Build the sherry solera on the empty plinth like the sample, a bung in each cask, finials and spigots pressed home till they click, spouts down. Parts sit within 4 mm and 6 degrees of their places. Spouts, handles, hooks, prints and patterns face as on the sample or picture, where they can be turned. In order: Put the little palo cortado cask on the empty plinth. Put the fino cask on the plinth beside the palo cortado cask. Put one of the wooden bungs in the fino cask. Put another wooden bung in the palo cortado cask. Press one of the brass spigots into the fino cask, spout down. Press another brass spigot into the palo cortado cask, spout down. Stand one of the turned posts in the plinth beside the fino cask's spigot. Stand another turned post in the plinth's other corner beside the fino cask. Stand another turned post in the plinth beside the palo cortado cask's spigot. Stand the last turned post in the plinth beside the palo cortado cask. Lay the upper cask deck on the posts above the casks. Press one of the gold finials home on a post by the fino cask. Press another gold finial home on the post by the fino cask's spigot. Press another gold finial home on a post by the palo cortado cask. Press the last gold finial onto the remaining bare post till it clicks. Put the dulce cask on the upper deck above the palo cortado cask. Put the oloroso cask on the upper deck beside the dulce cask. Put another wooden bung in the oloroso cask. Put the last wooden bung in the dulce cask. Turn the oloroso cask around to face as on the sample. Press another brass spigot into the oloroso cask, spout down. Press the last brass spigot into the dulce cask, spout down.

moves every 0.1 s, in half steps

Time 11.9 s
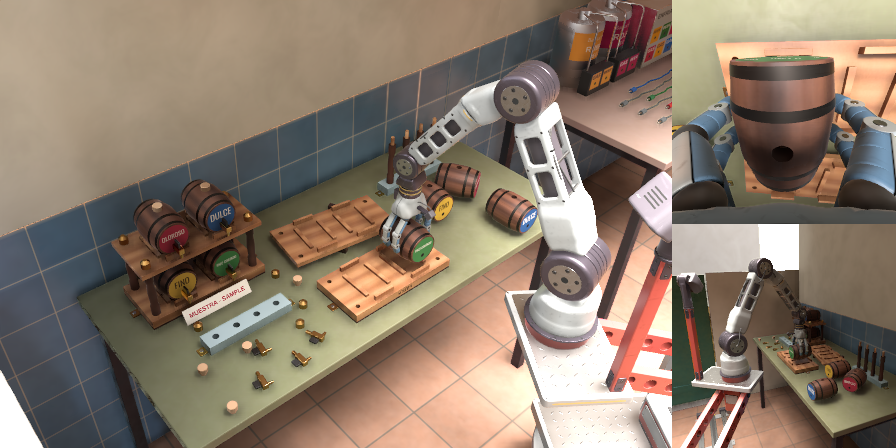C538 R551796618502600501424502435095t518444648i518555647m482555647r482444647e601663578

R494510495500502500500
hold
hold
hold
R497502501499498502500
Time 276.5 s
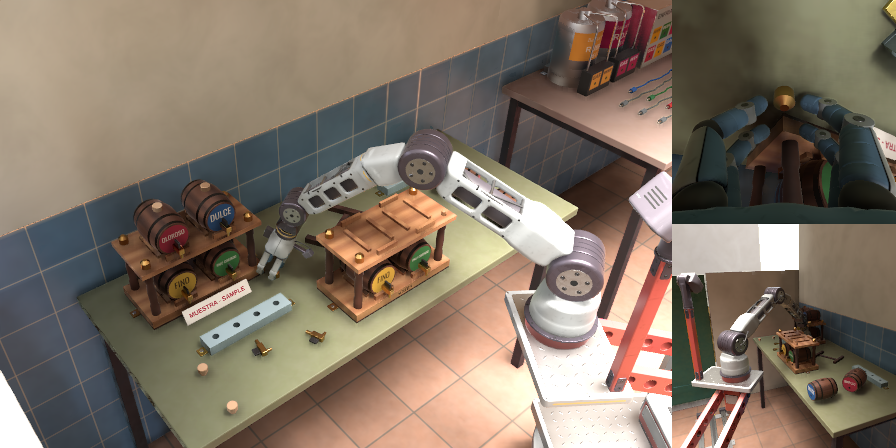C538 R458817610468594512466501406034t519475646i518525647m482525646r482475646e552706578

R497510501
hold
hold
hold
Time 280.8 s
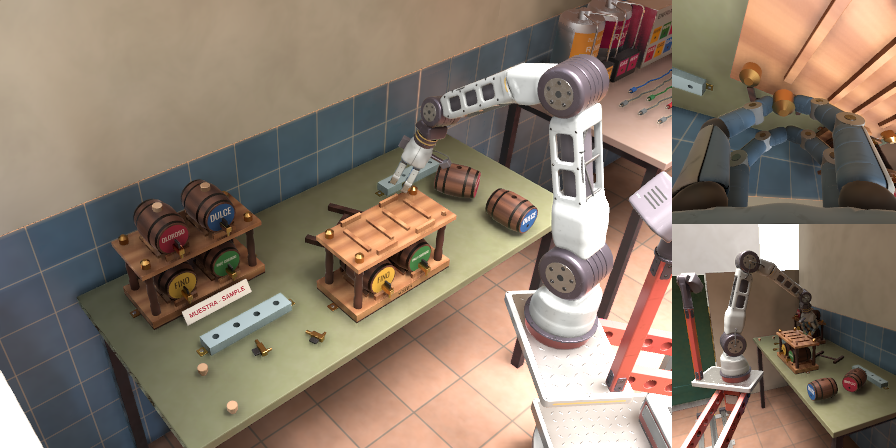C538 R549763635468594512466500406016t519484645i518516645m482507642r482497640e621655569

R597500441
R586500447
R576498453
R559500461
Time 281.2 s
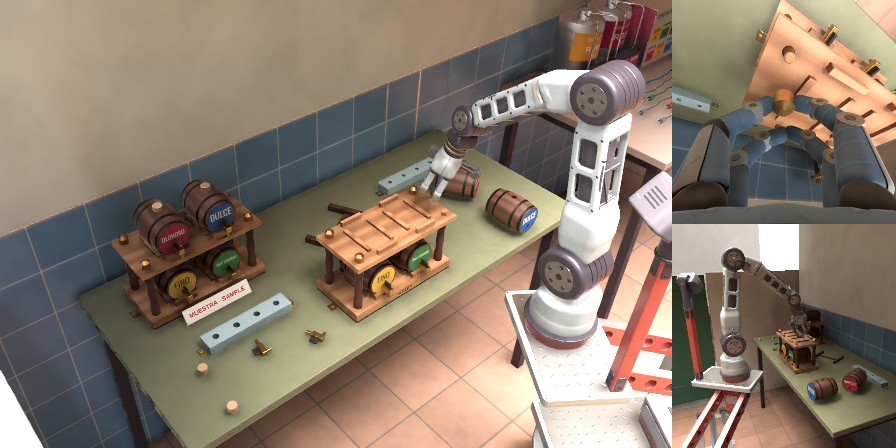C538 R566763624468594512466500406016t519484645i518516645m482507642r482497640e634652557

R546502471
R527512484
R514516493
R503514499
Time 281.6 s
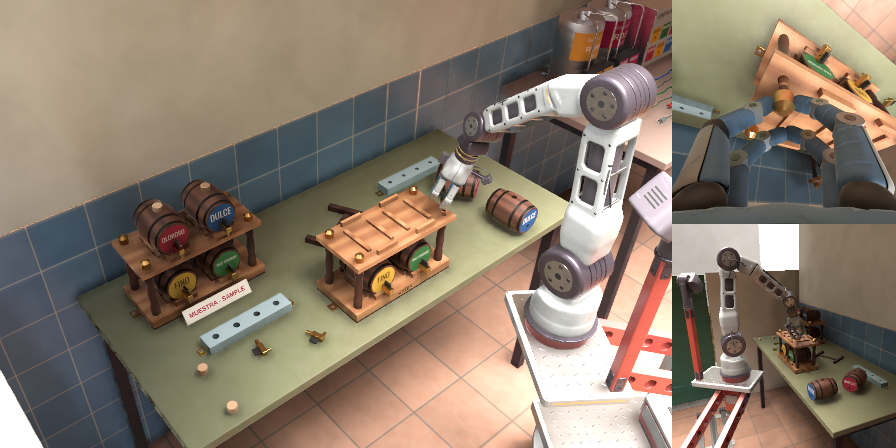C538 R571765621468594512466500406016t519484645i518516645m482507642r482497640e637652552

R500506500
hold
R500500500
hold
R500506500
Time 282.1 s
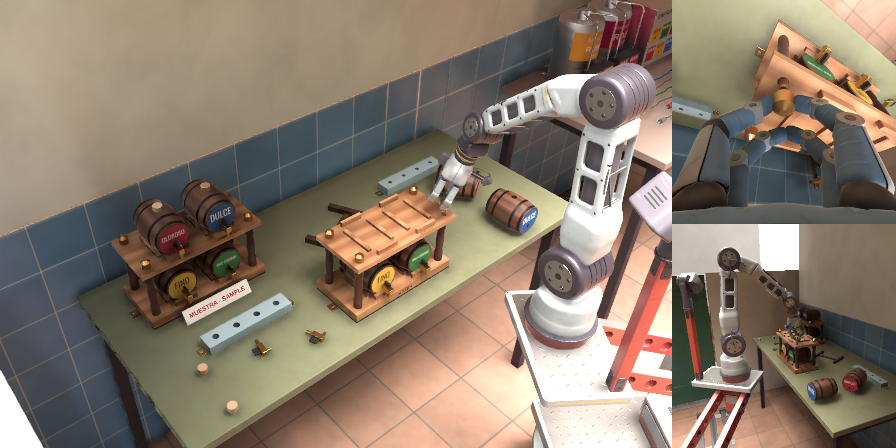C538 R571766621468594512466500406016t519484645i518516645m482507642r482497640e637652553

R503518499
R503524499
R503516499
R500508500
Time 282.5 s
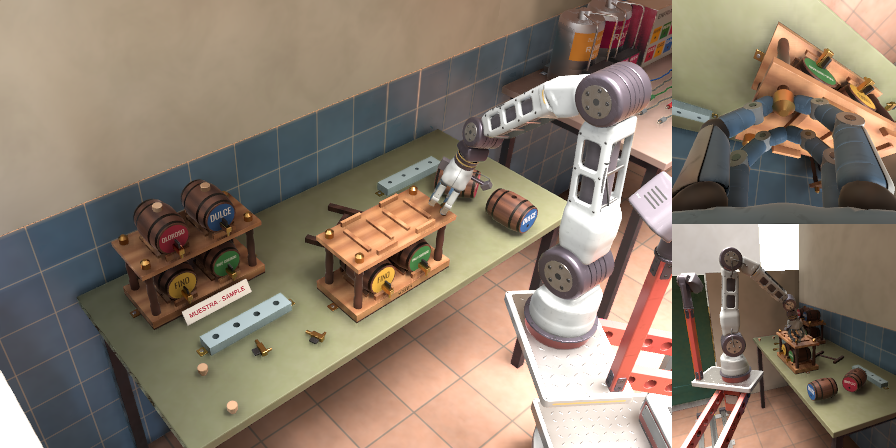C538 R571769620468594511466500406016t519484645i518516645m482507642r482497640e636652554

R500506500
R500508500
hold
hold
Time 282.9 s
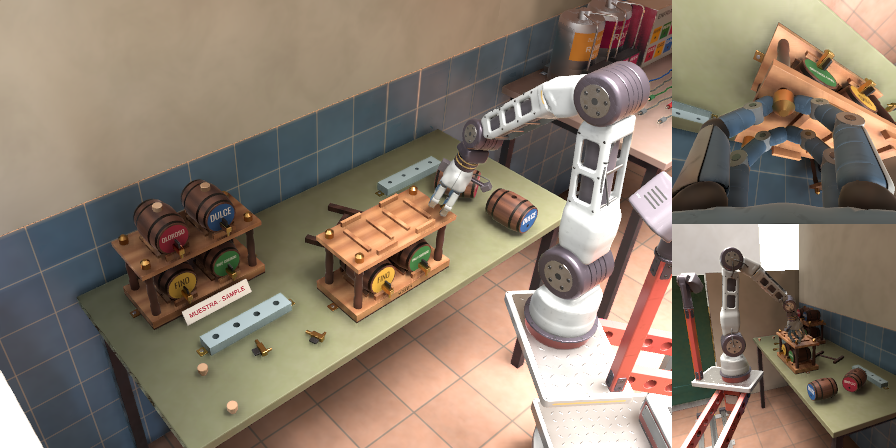C538 R571770620468594511466500406016t519484645i518516645m482507642r482497640e635652555

hold
R500502500
R500506500
R500510500
R500510500
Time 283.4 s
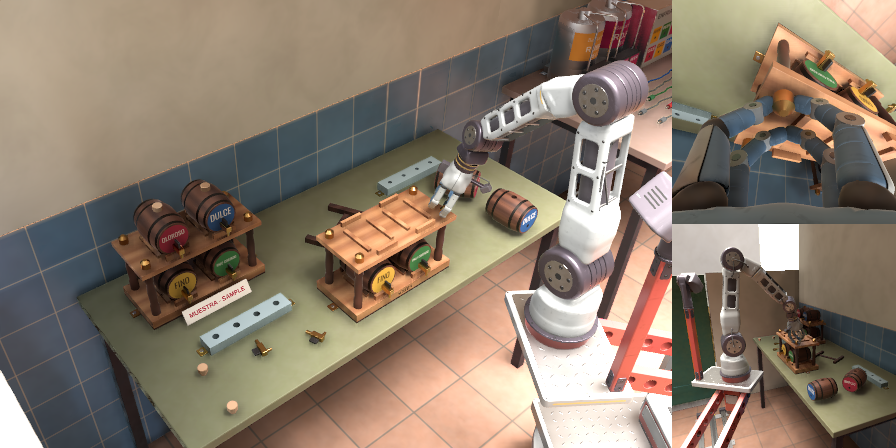C538 R571772620468594511466500406016t519484645i518516645m482507642r482497640e635652556

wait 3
Rt500520490i500471485m500481488r500515491
Rt500507498i500489497m500493497r500506498
Rt500499500i500500501m500500501r500500501
Ri500501500m500501500r500499500
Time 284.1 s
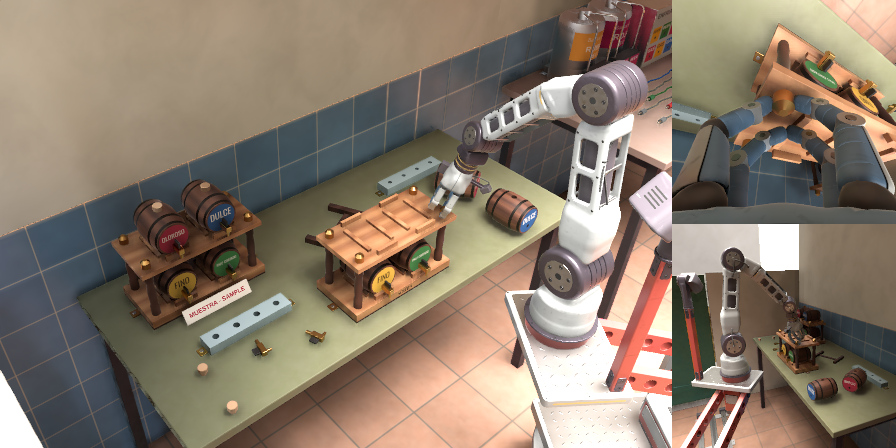C538 R572772620468594511466500406019t518482645i518518646m482509644r482496641e634652556

Rt500500499
Rt500500499i500500499r500499499
Rt500498500i500502500m500502500r500498500
Rt500492501i500507500m500510501r500489503
Rt500488501i500511500m500516502r500482504
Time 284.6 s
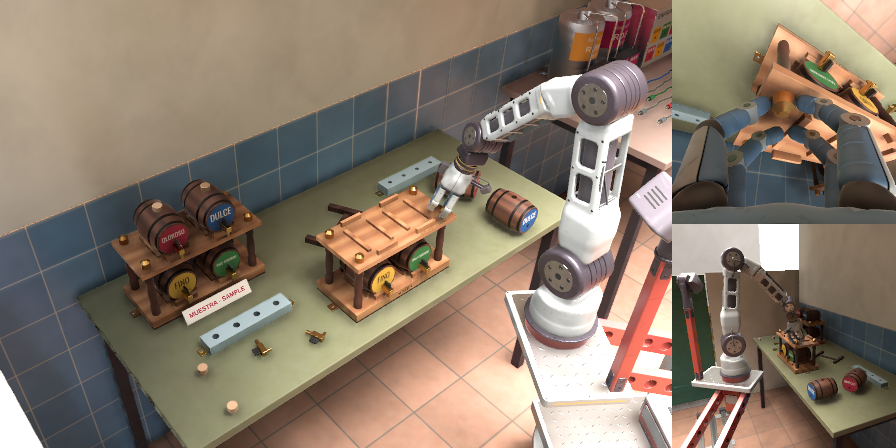C538 R571772620468594511466500406030t518477646i518522646m482514644r482489642e634652556

Rt500491501i500508500m500515502r500482504
Rt500497501i500505501m500511502r500487503
Rr500492502
hold
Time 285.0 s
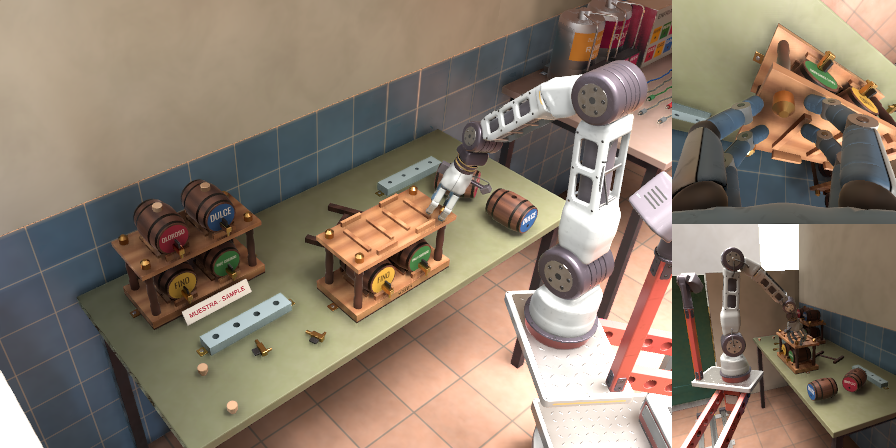C538 R571772620468594511466500406042t518471647i518529647m482528646r482473646e634652556

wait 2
R500498500i500499500
R500484500t500504500i500496500m500497500r500503500
R500470500t500505500i500495500m500496500r500504500
R500462500t500505500i500495500m500496500
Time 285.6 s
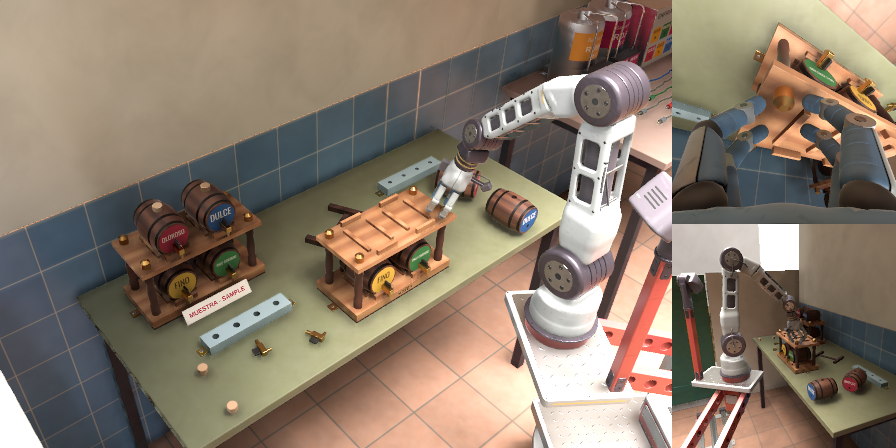C538 R572769620468594512466500406036t518475647i518526647m482526646r482474646e636652554

R500466500t500505500i500495500m500496500r500504500
R500478500t500505500i500495500m500496500r500504500
R499492502499502497500t500505500i500495500m500496500
R500502500t500505500i500495500m500496500r500504500
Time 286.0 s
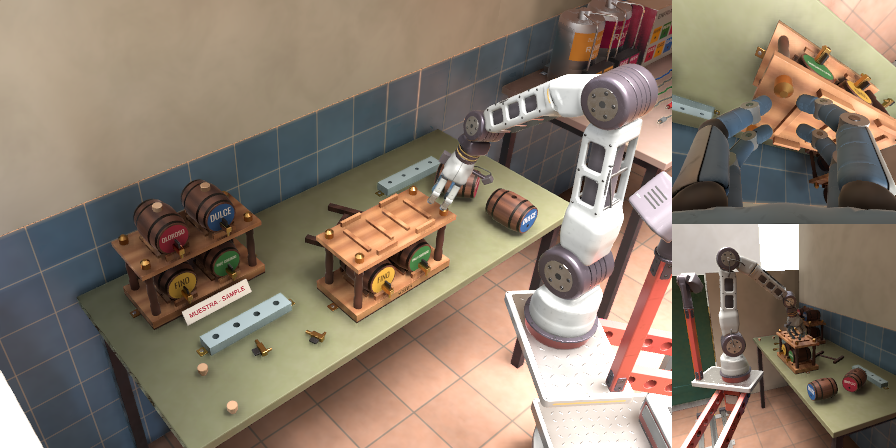C538 R572764621469594512466500406024t518481647i518521647m482521646r482479646e638652552

R500506500499500497500t500505500i500495500m500496501r500504501
R500508500499500497500t500505500i500495500m500496501
R500508500499500497500t500505500i500495500m500495500r500504500
R500506500t500505500i500495500m500494500r500506500
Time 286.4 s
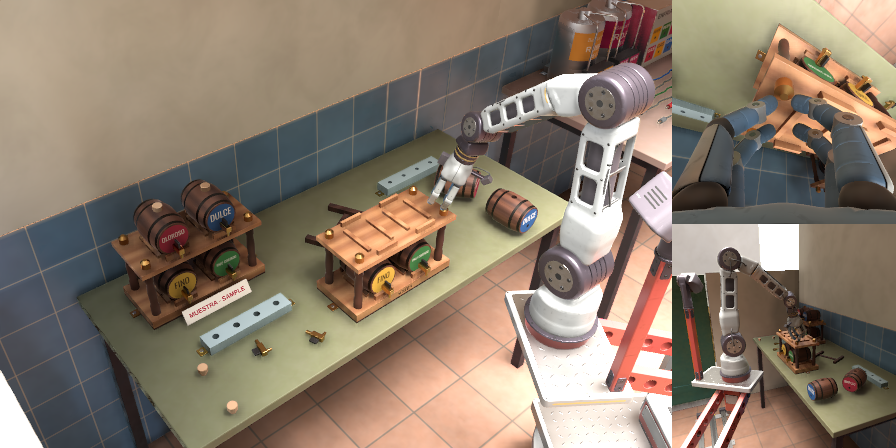C538 R572766621471595511465500406012t518487647i518515647m482517647r482483647e637652553

R502506501t500505500i500495500m500494500
Rt500505500i500495500m500494500r500505500
R500502500498500499500t500505500i500494500m500494500r500506500
Rt500504500i500494500m500494500r500506500
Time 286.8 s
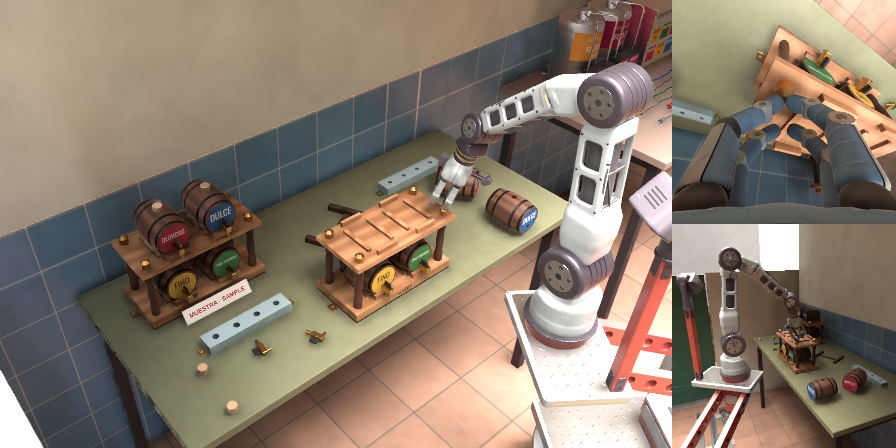C538 R572767621471595511466500406000t518493647i518509647m482510647r482489647e636652554

Rm500494500r500506500
Ri500497499m500497499r500502499
R500504500t500507497i500490495m500492495r500508496
R500508500m500492495
R499514502
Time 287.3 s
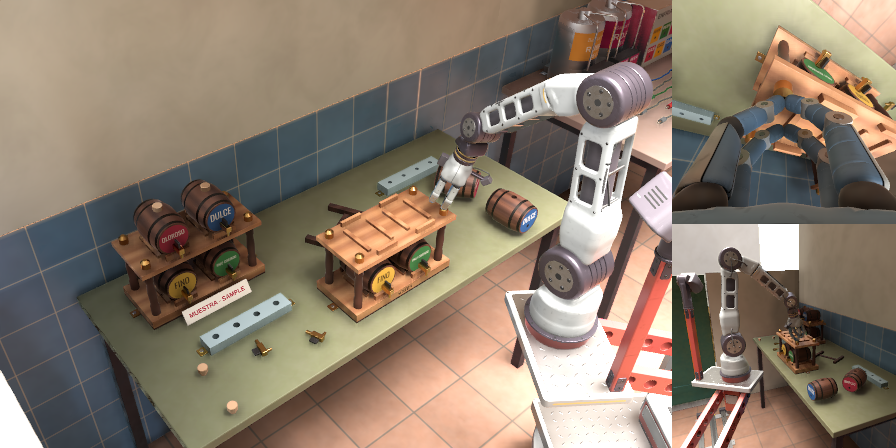C538 R572767621471595510465500406000t518495647i518508647m482505646r482493646e636652554

R497518501t500506497
R497524501
R498528499
R498530499
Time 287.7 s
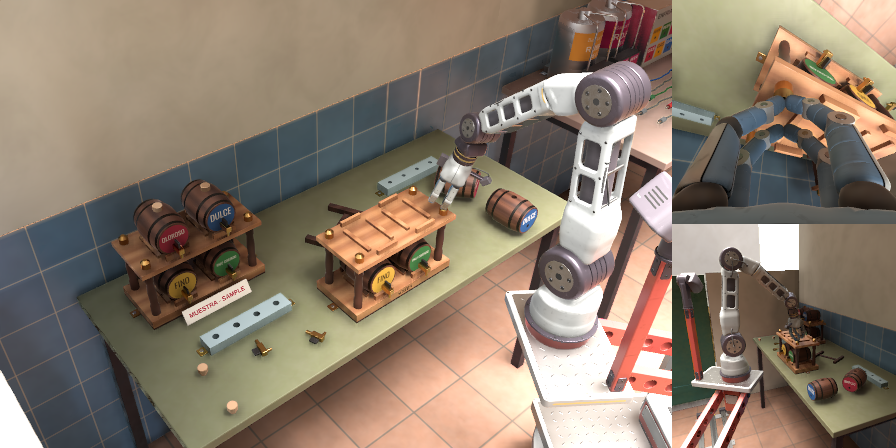C538 R572767621472595510465500406000t518495646i518509646m482505646r482493646e635652555

hold
R497522497
R499512497
R499500497
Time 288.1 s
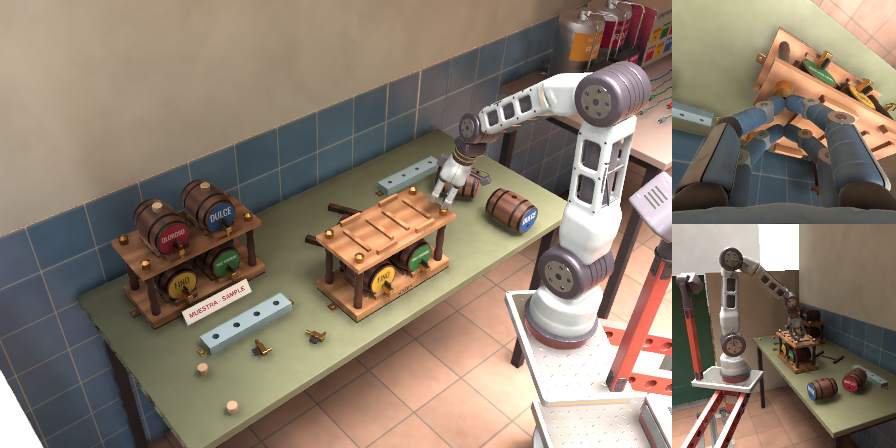C538 R572767621472596510465500406000t518494646i518509646m482505646r482493646e635652555

R501488498
R501484498
R500488500502500501500t500506497r500508496
Rt500507497i500489495m500491496r500509496
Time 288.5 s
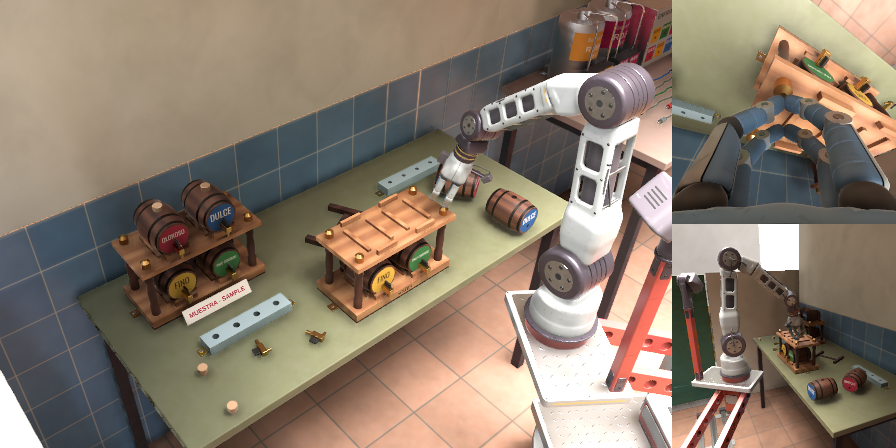C538 R572765621472595510465500406000t518495646i518507646m482505646r482494646e637652553

Rt500508496i500488494m500490495r500510495
Rt500509496i500487494m500488495r500511495
Rt500508496
R502494501t500492502i500503501m500505501r500495501
R505490504t500466506i500536505m500538505r500463505
R513490510t500445502i500552503m500554503r500444502
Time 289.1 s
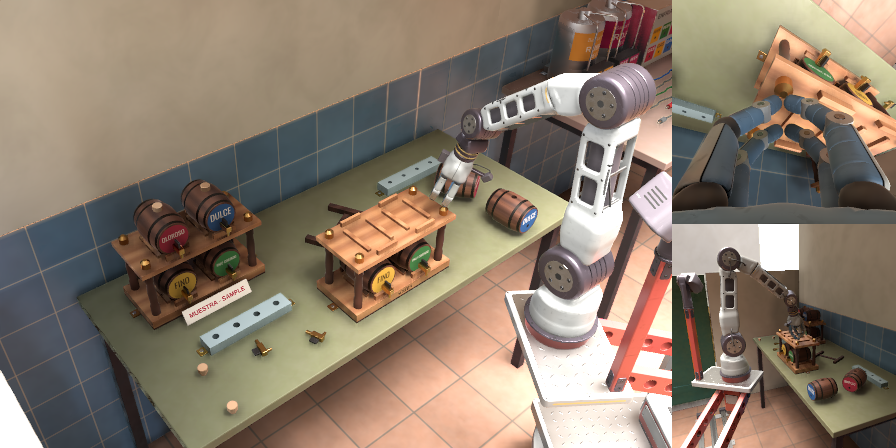C538 R572764621472595511465500406014t518484649i518514649m482514648r482485648e637652552

R521496516498502499500t500454499i500554498m500554498r500448498
R529498522496504498500t500468494
R534500526497506497500t500485496
R541500532497506497500r500495499
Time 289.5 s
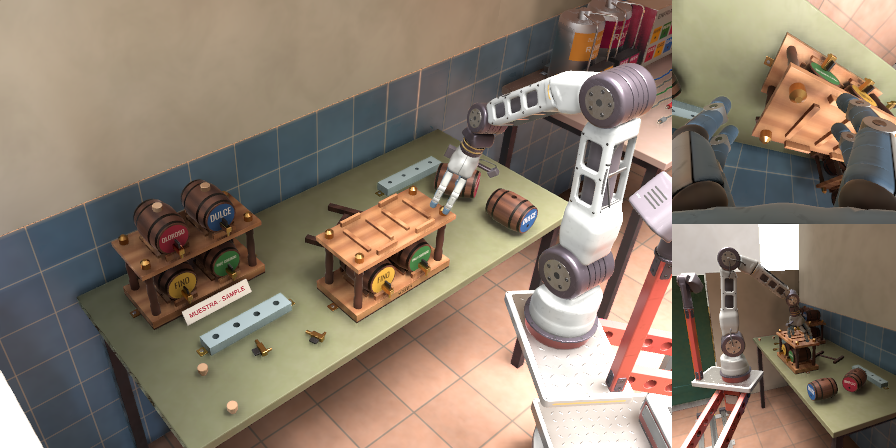C538 R577763625473596510463499407117t518433647i518566647m482566647r482435647e637652553

R547502537497508497500
R553502542496510494500t500501500
R557502544494512493500
R558504546494512493500
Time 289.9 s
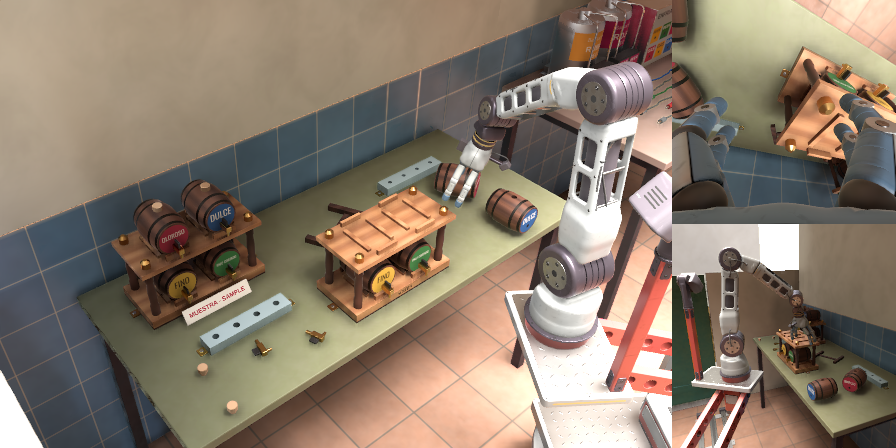C538 R588763633476597508457497410120t518432646i518568647m482568646r482432647e636652556

R560508547494512493500
R559512544495512491500
R557518544495514491500
R555522543495514491500
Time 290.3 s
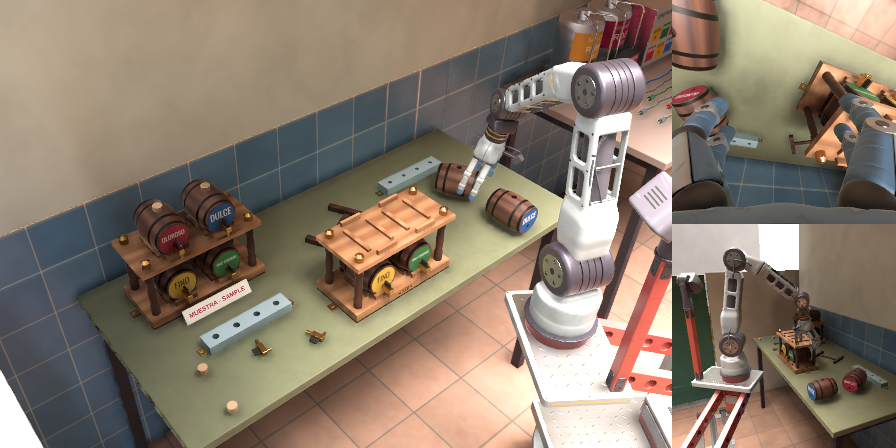C538 R600766642482598506449496414119t518432646i518568647m482568646r482432647e635653563

R555526543495514491500
R553530542495514491500
R552534541495514491500
R551538538495514491500
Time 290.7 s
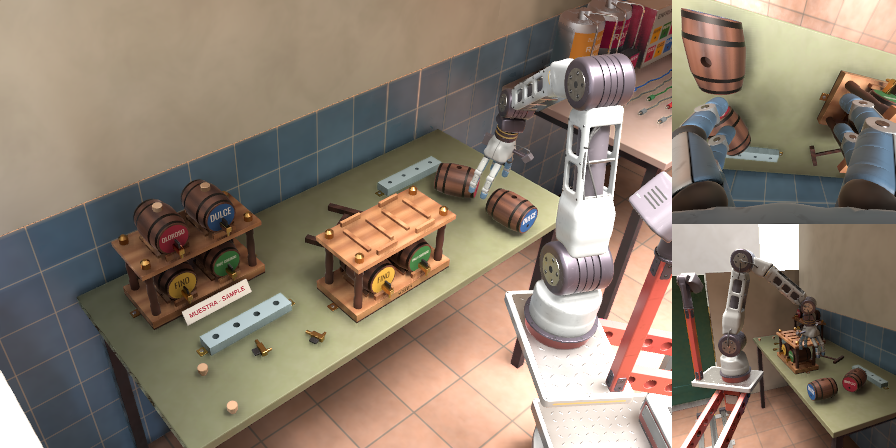C538 R611771650487599504441496419119t518432646i518568647m482568646r482432647e635655573

R549540538497514492500
R549544538497514492500
R547546537497512492500
R545546536497512492500
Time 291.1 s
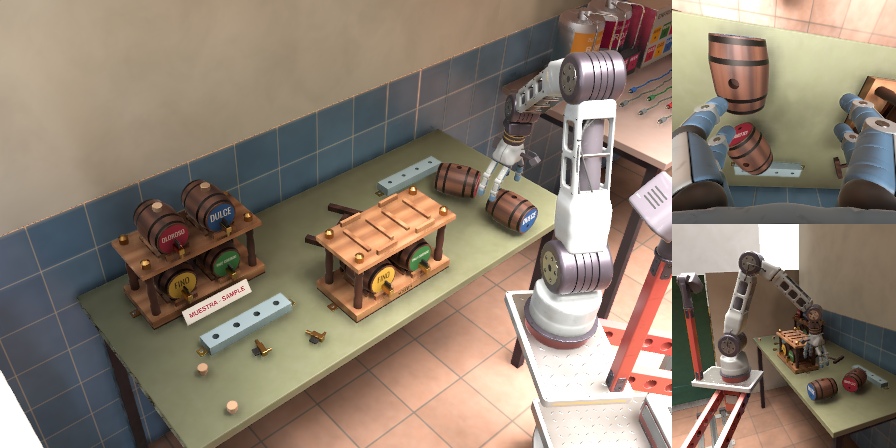C538 R621780658493600502434497425119t518432646i518568647m482568646r482432647e635658585

R543544531497510492500
R540540529499510493500
R536536527498508495500
R530532525500508496500
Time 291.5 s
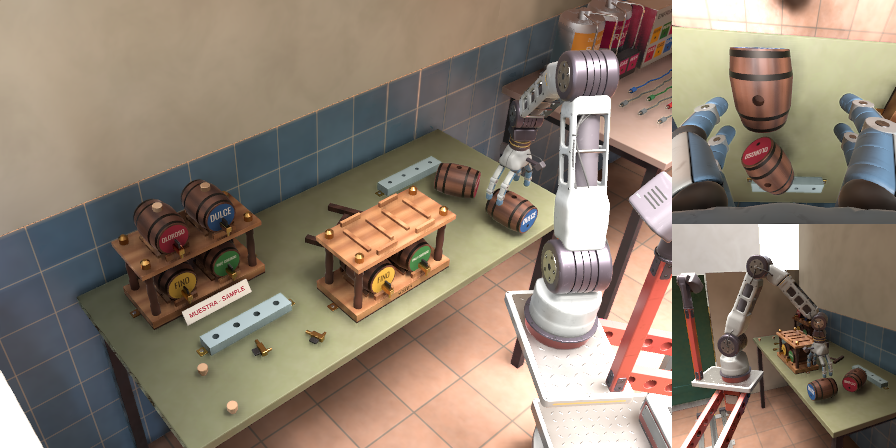C538 R629788664497600500429498430119t518432646i518568647m482568646r482432647e636662595

R528528521500506496500
R523522517499504497500
R519518515499502497500
R515514511499502497500
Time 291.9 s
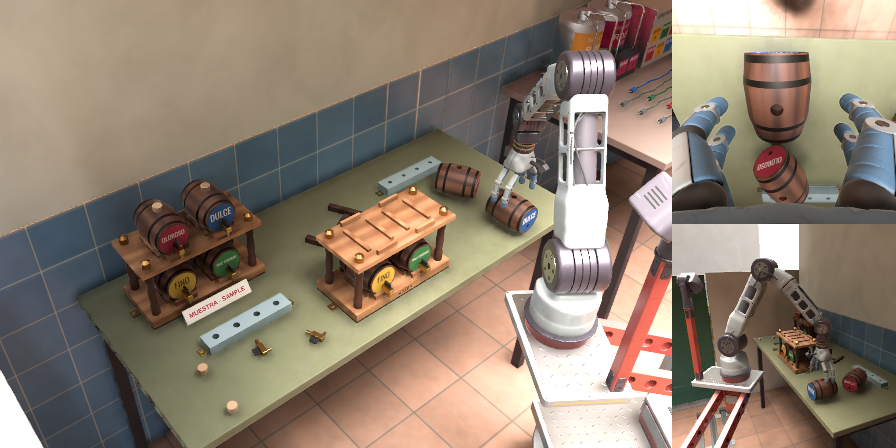C538 R634793667499600499426499432119t518432646i518568647m482568646r482432647e637665600

R512512508501502498500
hold
hold
hold
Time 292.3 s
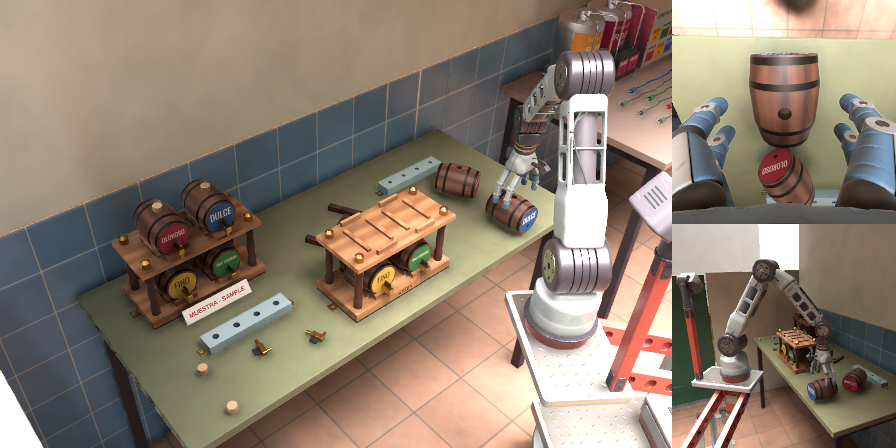C538 R635795668500600500426500433119t518432646i518568647m482568646r482432647e638666602

R498508499
R498518499
R500534500
R500542500500502500500
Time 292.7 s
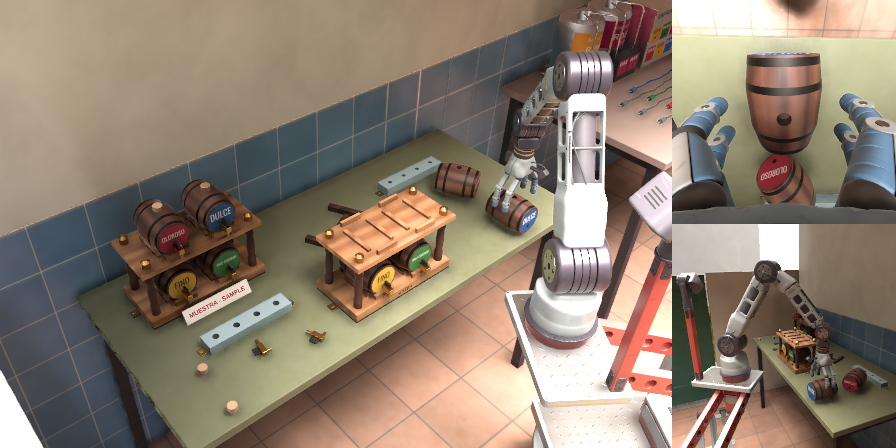C538 R635799668500600500426500433119t518432646i518568647m482568646r482432647e638667604

R500548500
R500546500500500500500
R500540500
R501532498
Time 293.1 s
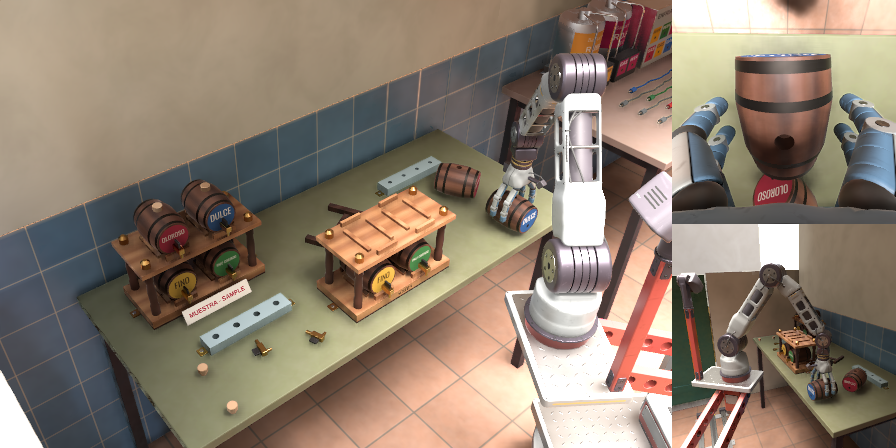C538 R635808668500600499425500433119t518432646i518568647m482568646r482432647e637671610

R500522500
R500514500
R500506500
hold
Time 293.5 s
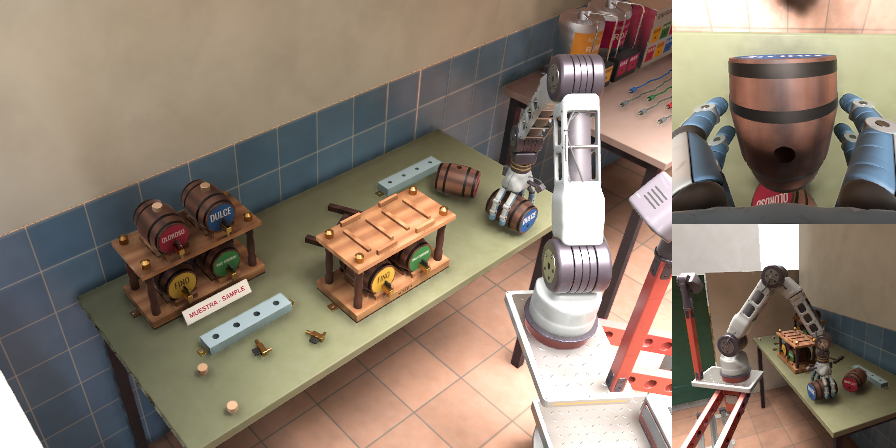C538 R635810668500600499425500433119t518432646i518568647m482568646r482432647e637673612

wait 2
Rt500504500i500497500m500496500r500503500
Rt500508500i500493500m500493500r500507500
Rt500510500i500490500m500490500r500510500
Rt500509500i500490500m500490500r500510500
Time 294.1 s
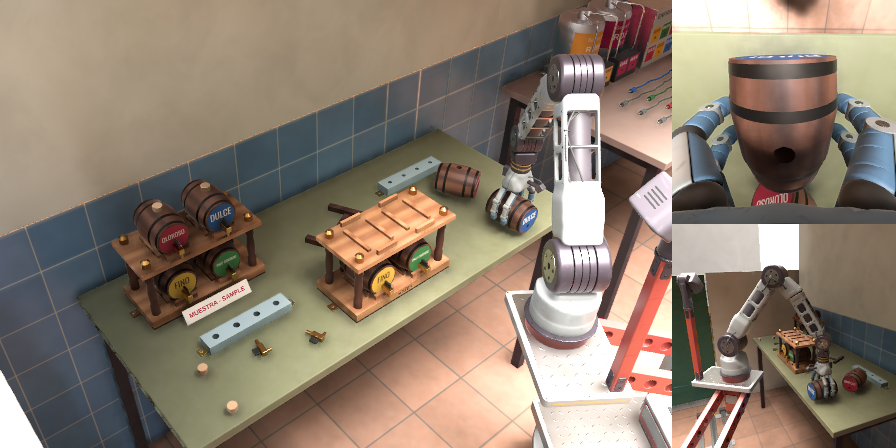C538 R635810668500600499425500433102t518441646i518559647m482559647r482441647e637673612

Rt500507500i500496500m500495500r500504500
Rt500500501i500501500m500499500r500500499
Rt500505502i500482501m500482501r500517501
Rt500518501i500463498m500463498r500536498
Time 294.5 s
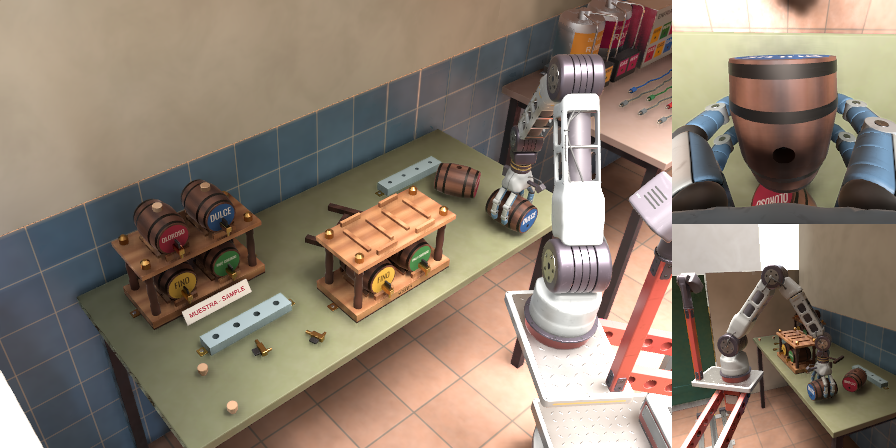C538 R635810668500600499425500433097t518443647i518556647m482555647r482443646e637673612

Rt500530499i500450492m500450492r500549493
Ri500453493m500453493r500550493
Rt500530499i500454493
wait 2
R495484498t500529499i500456494m500455494r500548494
R488466492
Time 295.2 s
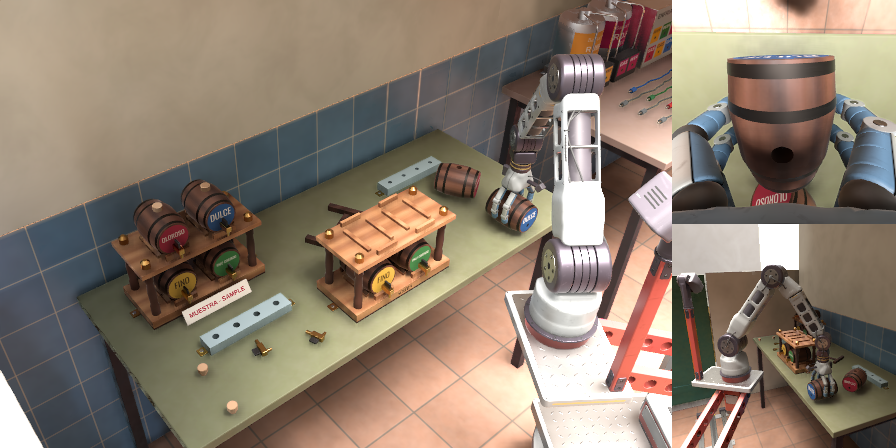C538 R635809668500600499425500433095t518443647i518554647m482554647r482444646e637672612

R474446486t500527499i500457494m500457494r500546494
R463432479
R451418473i500458495r500545495
R446410469
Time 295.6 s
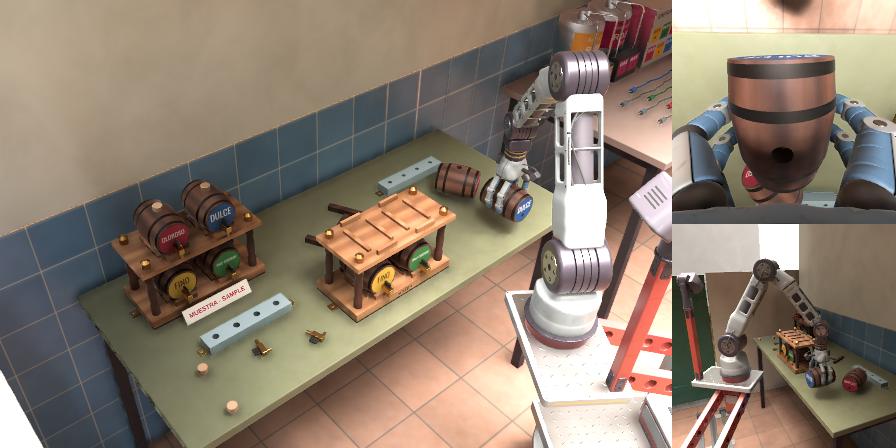C538 R627795663500600500425500433095t518443647i518554647m482554647r482444646e634665601

R441408466500502500500t500526500i500459495m500458495
R441408466
R441408465
R441406465m500459495
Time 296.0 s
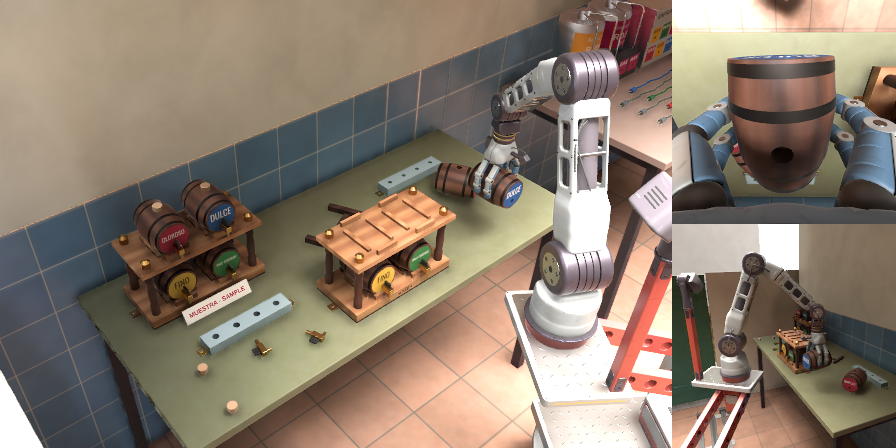C538 R615777656501600500425501434095t518443647i518554647m482554647r482444646e632658585

R441406466
R441406466
R439410466
R436412462
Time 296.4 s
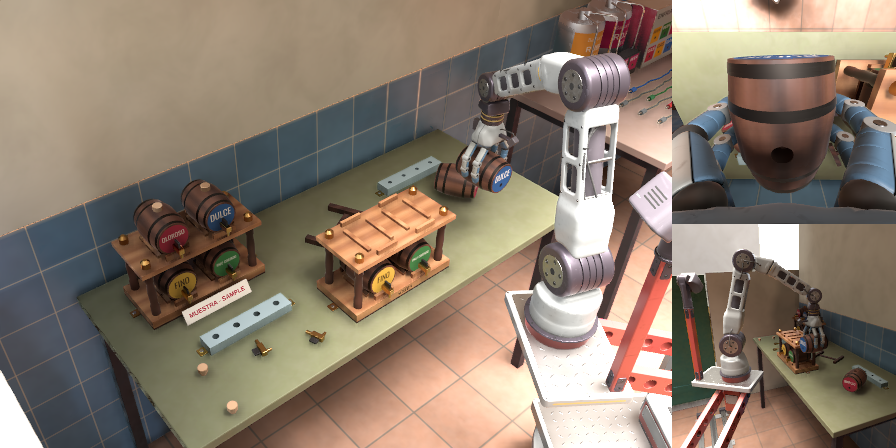C538 R603758649501600500425501434095t518443647i518554647m482554647r482444646e632654572

R429422459500502500500
R420434453
R412458447
R407476444
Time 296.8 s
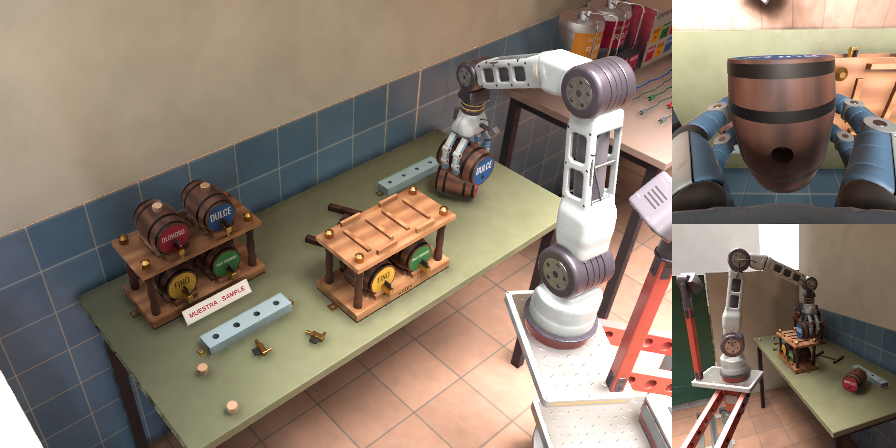C538 R587747640501600501424501435095t518443647i518554647m482554647r482444646e631653564

R405500444
R405514444
R405526444499502502500
R407530444
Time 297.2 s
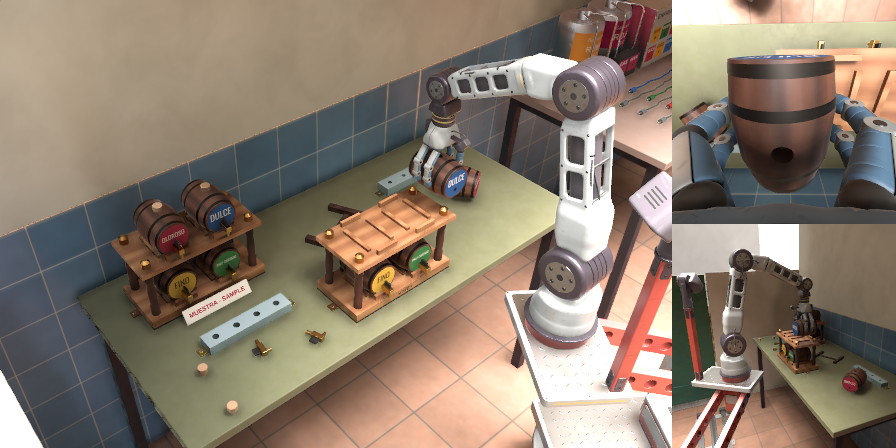C538 R567750628501600501424501436095t518443647i518554647m482554647r482444646e627653564

R416530449t500525499i500460495
R427526453
R440520464
R452516471
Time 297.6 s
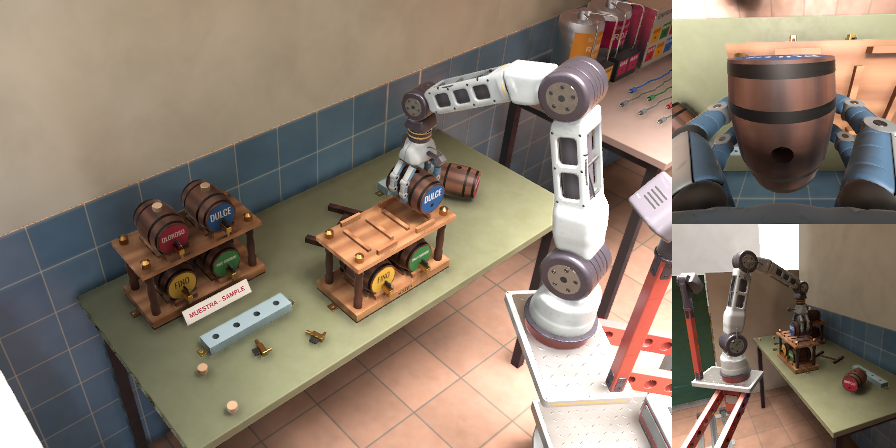C538 R553756620501600501423501436095t518444647i518554647m482554647r482444646e620655565

R467516481
R481516489t500524500i500460496m500460496r500544496
hold
hold
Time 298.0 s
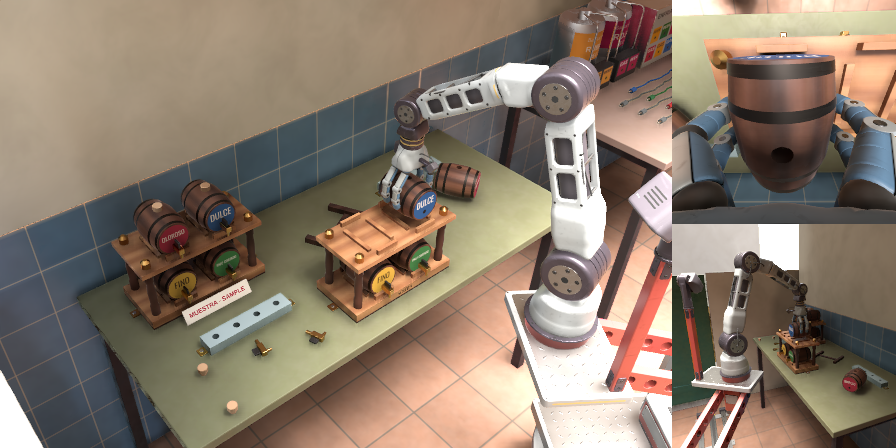C538 R550758618501600500424501436095t518443647i518554647m482554647r482444647e617656566

hold
R500498500t500525499i500459495m500459495r500545495
hold
R500500500
R500504500
R500510500
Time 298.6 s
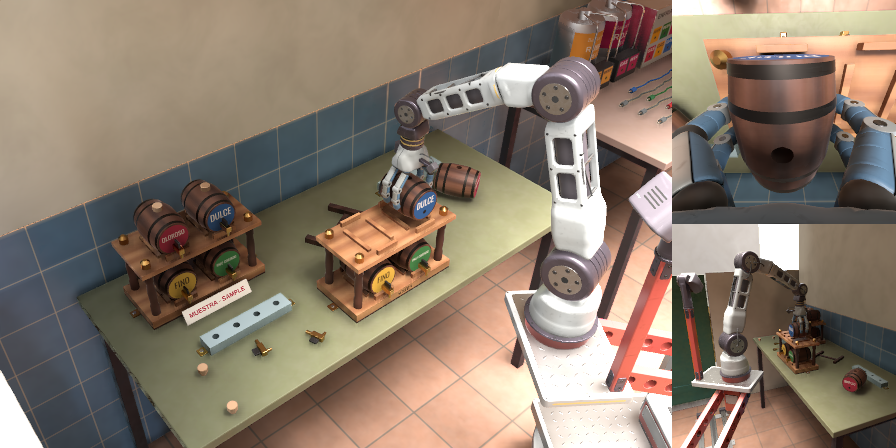C538 R550759618501600500424501436095t518444647i518554647m482554647r482444647e617656566

R500514500
R500516500
R500516500
R500514500
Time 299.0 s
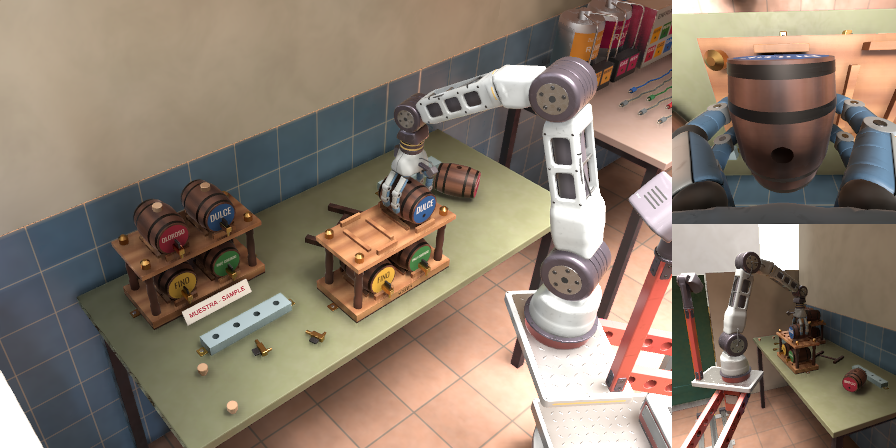C538 R550762618501600500424501436095t518444647i518554647m482554647r482444647e616656567

R500510500
hold
R500502500
hold
hold
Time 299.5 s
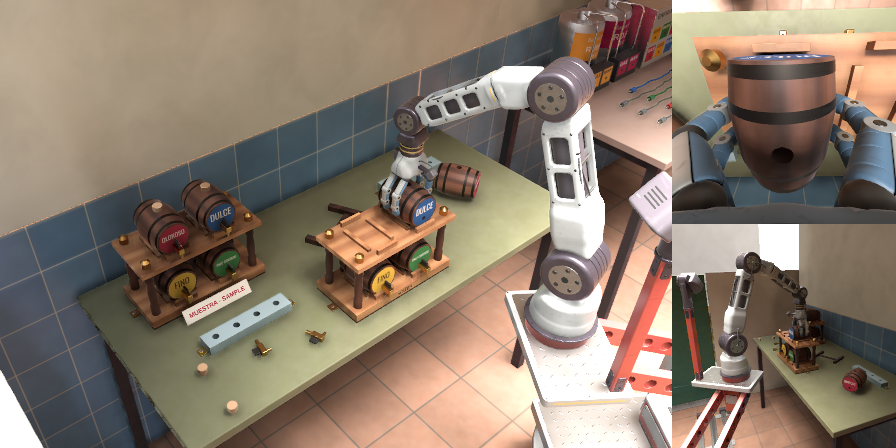C538 R550764618501600500424501436095t518444647i518554647m482554647r482444647e615656568

R501502498t500517501i500469498m500469498r500534498
Rt500506501i500490501m500489501r500512501
Rt500499500i500501500m500501500r500500501
Rr500499500
hold
Rt500499500i500500501m500500501
Rt500498500i500502500m500502500r500498500
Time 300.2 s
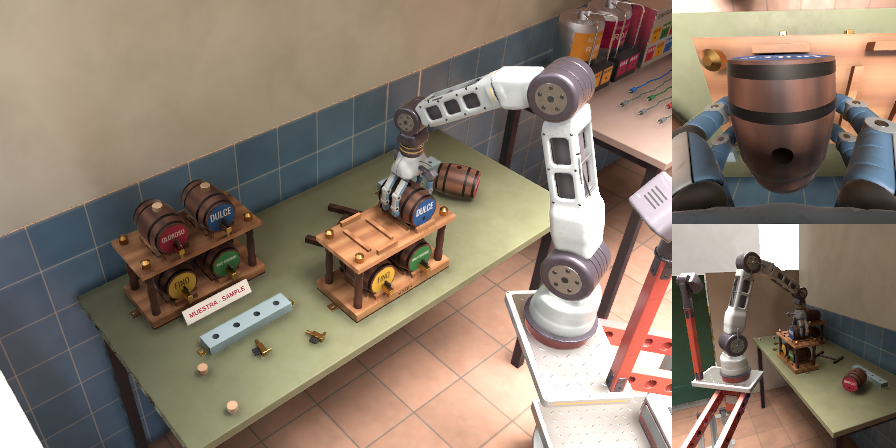C538 R550764618501600500424501436101t518441647i518557647m482557647r482441646e615656568

Rt500494500i500507500m500507500r500494500
Rt500494500i500508500m500508500r500492500
Ri500506500r500495500
Rr500499500
hold
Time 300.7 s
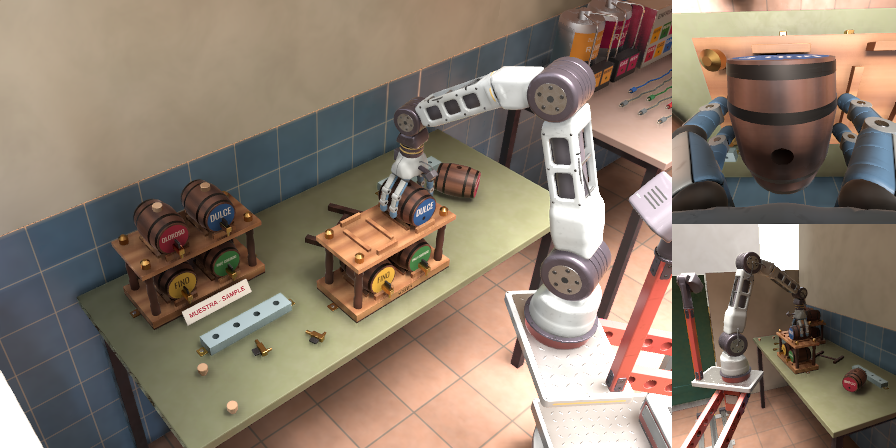C538 R550764618501600500424501436115t518434647i518565647m482565647r482434647e615656568

hold
Rt500501500
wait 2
R500480500t500497500i500503500m500502500r500498500
R500458500
R500436500
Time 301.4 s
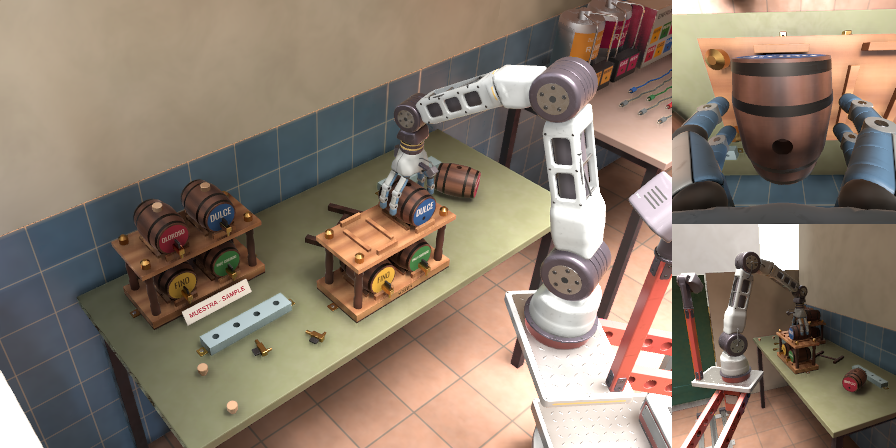C538 R550760618501600500424501436119t518433647i518568647m482567647r482433646e616656567

R501430503
R507432514500498500500
R515444529498496499500
R529458553498494499500
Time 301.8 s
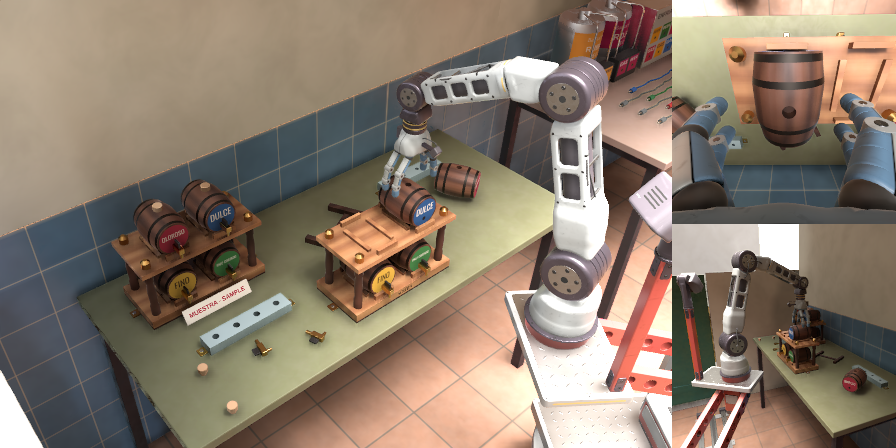C538 R551747620501600500424501435120t518432647i518568647m482568647r482432646e620655565

R540470575500492500500
R550482593500490500500
R556490600500488500500
R558498603501488498500
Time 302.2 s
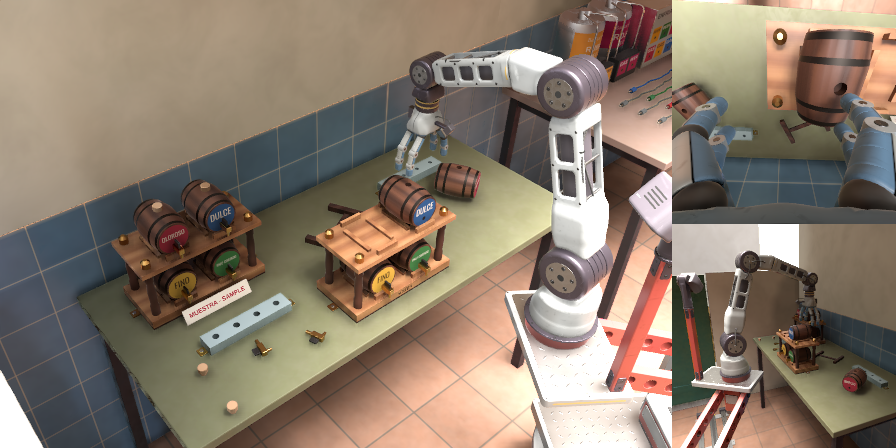C538 R560742637500600499429500430120t518432647i518568647m482568647r482432646e621656570

R558500603503486499500
R558502605503486499500
R558502605500486500500
R556508604500486500500
